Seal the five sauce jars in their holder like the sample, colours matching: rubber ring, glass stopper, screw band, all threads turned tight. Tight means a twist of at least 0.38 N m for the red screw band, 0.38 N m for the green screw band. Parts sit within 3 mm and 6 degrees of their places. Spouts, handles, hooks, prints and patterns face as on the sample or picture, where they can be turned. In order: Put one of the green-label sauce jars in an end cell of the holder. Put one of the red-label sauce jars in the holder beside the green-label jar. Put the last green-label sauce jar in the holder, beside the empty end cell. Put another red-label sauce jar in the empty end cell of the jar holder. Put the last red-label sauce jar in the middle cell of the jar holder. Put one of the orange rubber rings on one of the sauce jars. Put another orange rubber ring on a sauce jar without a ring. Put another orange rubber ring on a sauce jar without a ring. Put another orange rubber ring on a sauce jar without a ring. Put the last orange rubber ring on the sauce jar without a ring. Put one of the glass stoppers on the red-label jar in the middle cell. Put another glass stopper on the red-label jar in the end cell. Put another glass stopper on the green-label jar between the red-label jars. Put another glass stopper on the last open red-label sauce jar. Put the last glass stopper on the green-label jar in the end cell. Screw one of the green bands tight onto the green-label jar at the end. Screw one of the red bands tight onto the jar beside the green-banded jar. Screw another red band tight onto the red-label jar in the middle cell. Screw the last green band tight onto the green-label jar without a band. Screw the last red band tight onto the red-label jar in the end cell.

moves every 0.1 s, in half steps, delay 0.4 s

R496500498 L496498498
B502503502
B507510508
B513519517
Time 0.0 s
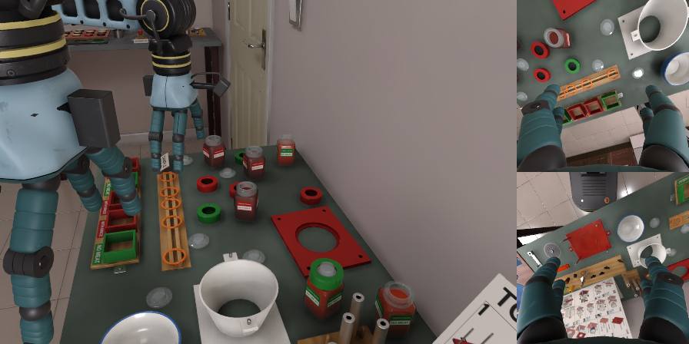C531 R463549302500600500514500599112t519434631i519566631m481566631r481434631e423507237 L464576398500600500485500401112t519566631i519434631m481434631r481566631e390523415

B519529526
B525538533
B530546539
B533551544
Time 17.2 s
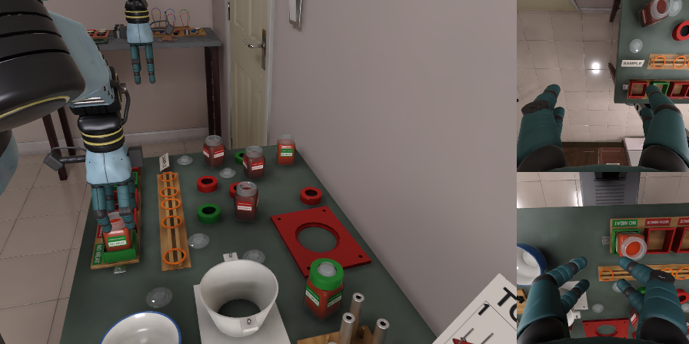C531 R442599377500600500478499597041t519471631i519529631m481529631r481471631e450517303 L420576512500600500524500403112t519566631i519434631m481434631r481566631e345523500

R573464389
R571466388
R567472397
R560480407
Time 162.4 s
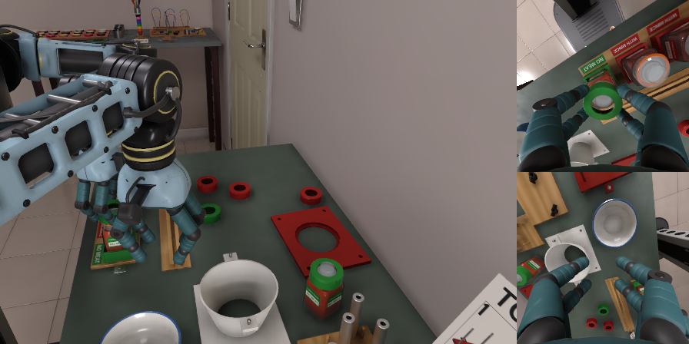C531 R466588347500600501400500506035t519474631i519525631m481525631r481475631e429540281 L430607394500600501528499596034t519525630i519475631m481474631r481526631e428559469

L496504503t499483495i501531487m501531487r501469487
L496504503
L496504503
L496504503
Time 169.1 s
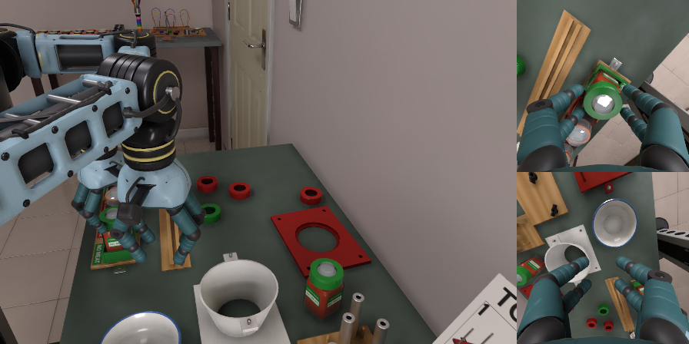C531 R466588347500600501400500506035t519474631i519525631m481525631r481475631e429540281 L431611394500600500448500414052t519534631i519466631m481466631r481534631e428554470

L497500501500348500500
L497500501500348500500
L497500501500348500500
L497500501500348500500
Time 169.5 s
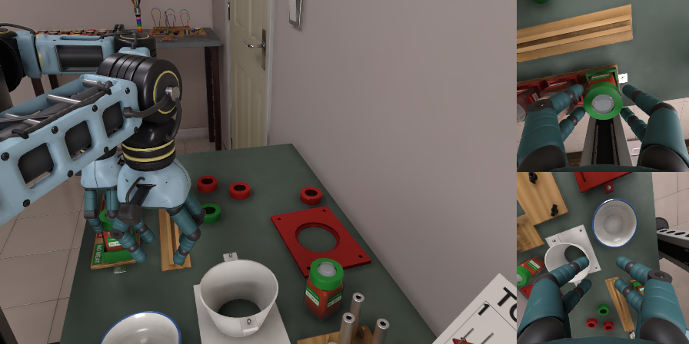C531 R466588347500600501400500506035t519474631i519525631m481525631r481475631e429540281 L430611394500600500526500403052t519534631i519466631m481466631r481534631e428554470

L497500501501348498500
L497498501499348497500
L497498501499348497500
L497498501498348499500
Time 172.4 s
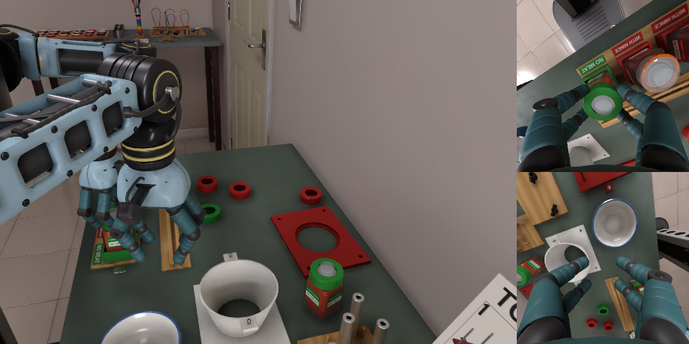C531 R466588347500600501400500506035t519474631i519525631m481525631r481475631e429540281 L430611394500600500528500596034t519525630i519474631m481474631r481525631e428559470

L497502501500630500500
L496502503500636500500
L496504503500640500500
L498504504502640501500t499479493i500532486m500532487r500468487
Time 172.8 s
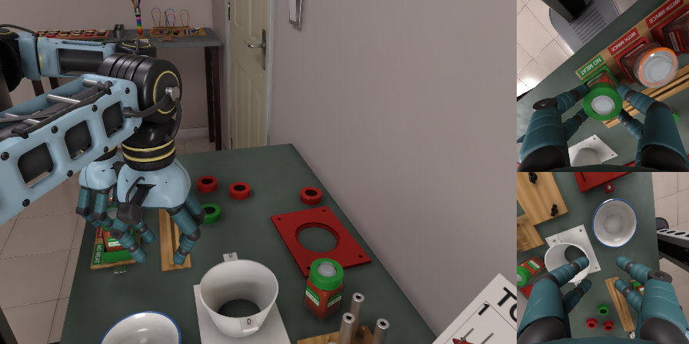C531 R466588347500600501400500506035t519474631i519525631m481525631r481475631e429540281 L430611394500600500549500587034t519524630i519475631m481474630r481525630e428558470

L496502503503640499500
L496502503503640499500
L496504503500640500500
L498504504500640500500
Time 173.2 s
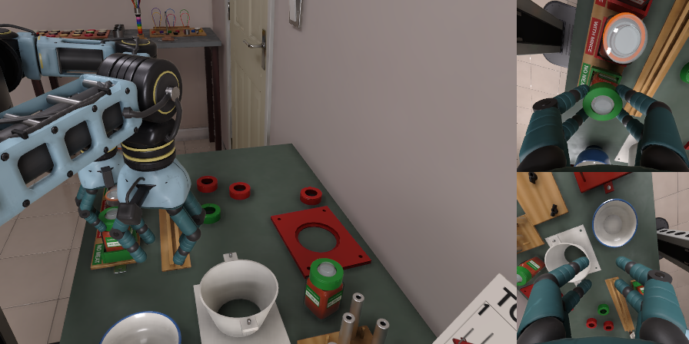C531 R466588347500600501400500506035t519474631i519525631m481525631r481475631e429540281 L430611394500600500594500533034t519524630i519475631m481474630r481525630e428557471

L498502504500640500500
L498502504501640498500
L498504504501638498500
L498504504501630498500
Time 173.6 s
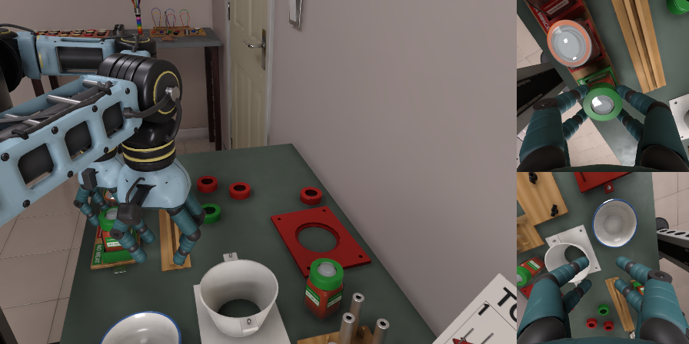C531 R466588347500600501400500506035t519474631i519525631m481525631r481475631e429540281 L430611394500600500592500461034t519524630i519475631m481474630r481525630e428555470

L498504504502618501500
L498504504502604501500
L497502505500590500500
L497502505500578500500
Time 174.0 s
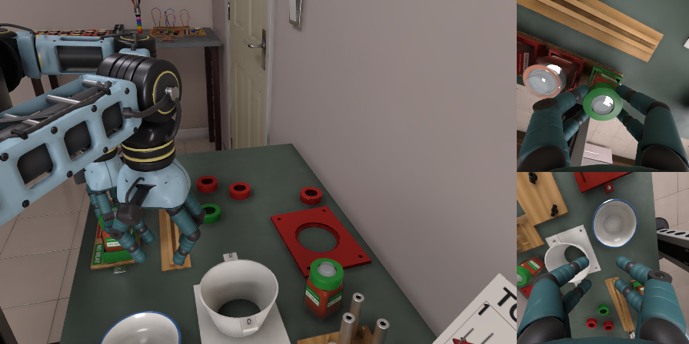C531 R466588347500600501400500506035t519474631i519525631m481525631r481475631e429540281 L430612394500600500543500410034t519524630i519475631m481474630r481525631e428554470

L497504505500568500500
L498504504501564498500
L498504504501560498500
L498502504501550498500
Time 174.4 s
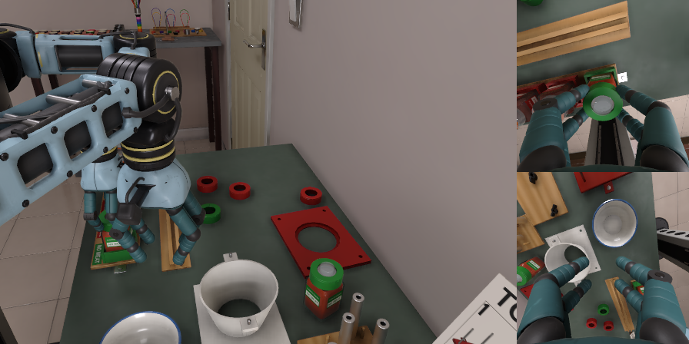C531 R466588347500600501400500506035t519474631i519525631m481525631r481475631e429540281 L430612394500600500490500400034t519524630i519475631m481475630r481525631e428554470

L499500502500484500500
hold
hold
hold
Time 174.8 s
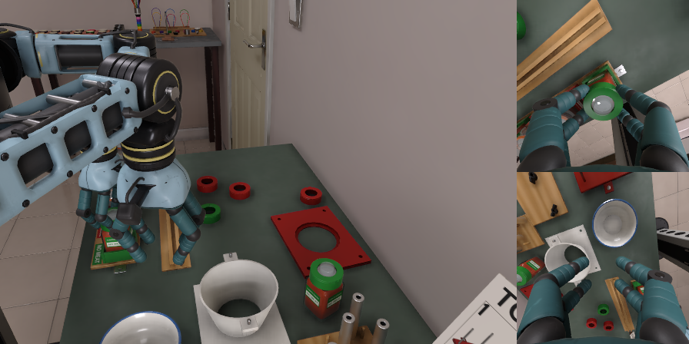C531 R466588347500600501400500506035t519474631i519525631m481525631r481475631e429540281 L430612394500600500460500408034t520524630i519474631m481475630r481526631e428553470

L497500501500498500500
hold
Lt499480493i500531487m500529487r500469487
Lt499485496i500524492m500522492r500476492
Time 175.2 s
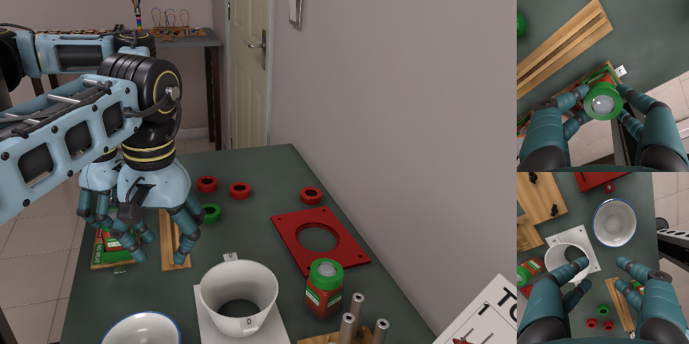C531 R466588347500600501400500506035t519474631i519525631m481525631r481475631e429540281 L431612394500600500469500405034t520525630i519475631m481476631r481526631e428553470

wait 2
L496498503t499488497i500520494m500518494r500480494
Lt499498499i500507498m500506498r500493498
L496482503t499507500i500495500m500494500r500505500
L499464502t499509500i500492500m500491500r500508500
L516446517500478500500t499509501i500491500m500491501r500508500
L539438539500450500500t499504501i500494500
L564450565500422500500i500498500m500498500r500502500
L581472585500408500500t500499500
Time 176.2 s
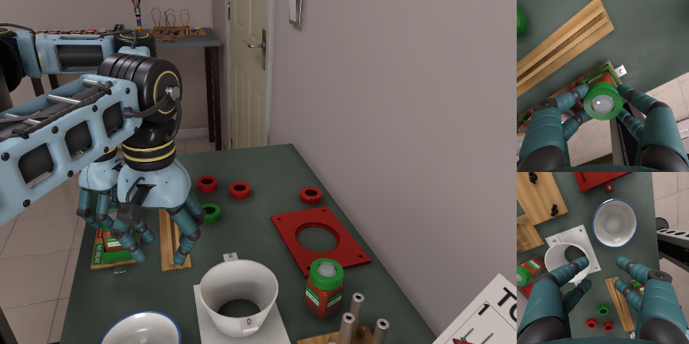C531 R466588347500600501400500506035t519474631i519525631m481525631r481475631e429540281 L430611394500600500469500405041t519529630i519472631m481472631r481528631e428552470

L591496595500400500500
L596510599501398498500
L598516600501396498500
L600520601501396498500
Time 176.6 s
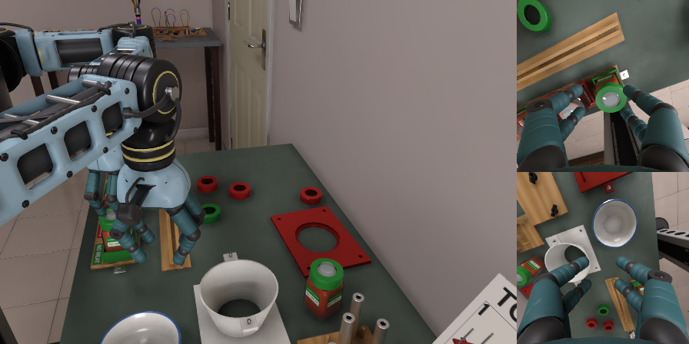C531 R466588347500600501400500506035t519474631i519525631m481525631r481475631e429540281 L437602400500600500494500400053t518535631i519466631m481465631r481534631e426549477

L599522603501396498500
L599522603501398498500
L599522603501398498500
L600522601501398498500
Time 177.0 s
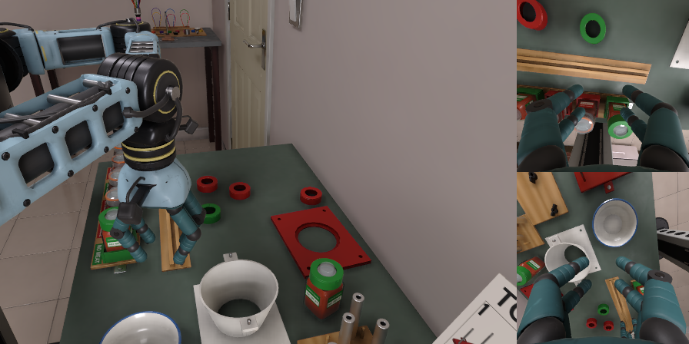C531 R466588347500600501400500506035t519474631i519525631m481525631r481475631e429540281 L452603414500600499547500412052t519534631i519466631m481466631r481534631e422550486

L598526600501396498500
L596534599501396498500
L587546590503404499500
L573556574503414499500
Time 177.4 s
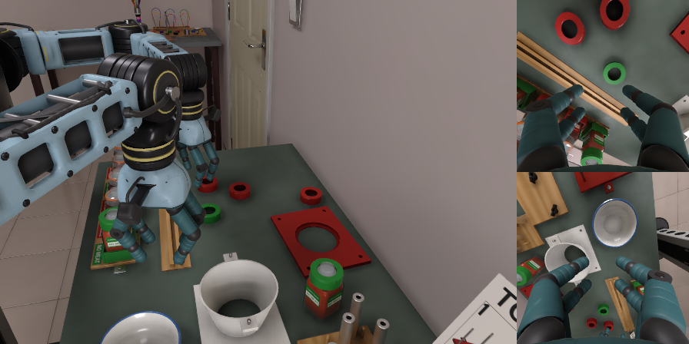C531 R466588347500600501400500506035t519474631i519525631m481525631r481475631e429540281 L468607430499600499586500450052t519534631i519466631m481466631r481534631e419552490

L552558553501436498500
L530554533501458498500
L514538516
L504522506
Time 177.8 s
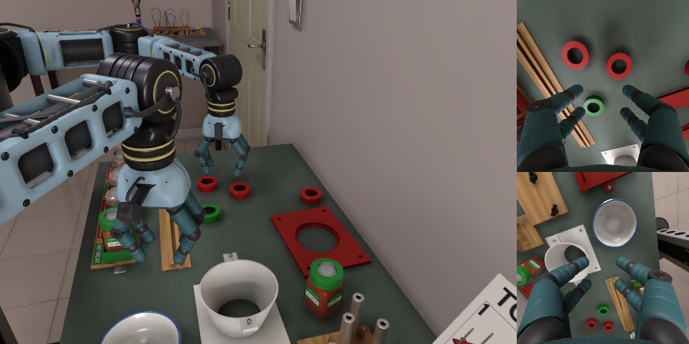C531 R466588347500600501400500506035t519474631i519525631m481525631r481475631e429540281 L482612444499600499600501501052t519534631i519466631m481466631r481534631e420555488

hold
hold
hold
hold
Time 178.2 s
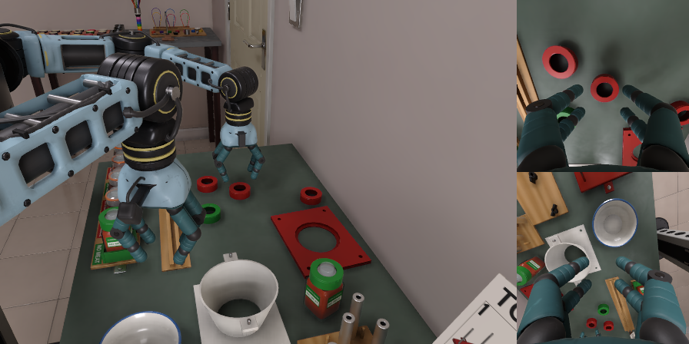C531 R466588347500600501400500506035t519474631i519525631m481525631r481475631e429540281 L488620450499600499597501524052t519534631i519466631m481466631r481534631e421558486

L500516500501500498500
L501534498
L501548498
L499552497
L498542499
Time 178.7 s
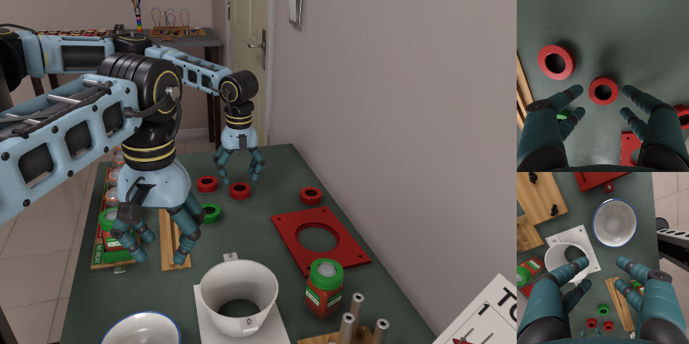C531 R466588347500600501400500506035t519474631i519525631m481525631r481475631e429540281 L488621450500600500597500525052t519534631i519466631m481466631r481534631e421558486

L498530499
hold
hold
hold
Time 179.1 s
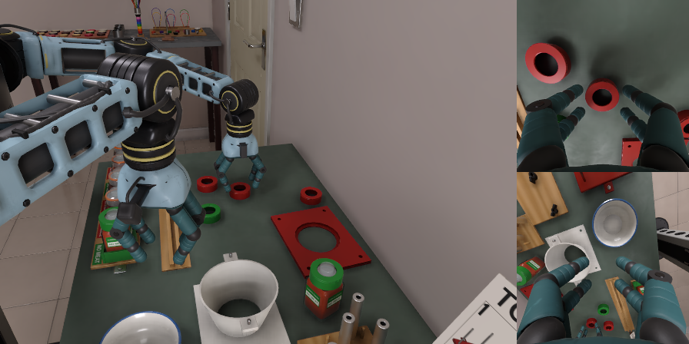C531 R466588347500600501400500506035t519474631i519525631m481525631r481475631e429540281 L489628449500600500597500525052t519534631i519466631m481466631r481534631e421561485

hold
hold
Lt500488500i500512500m500512500r500488500
hold
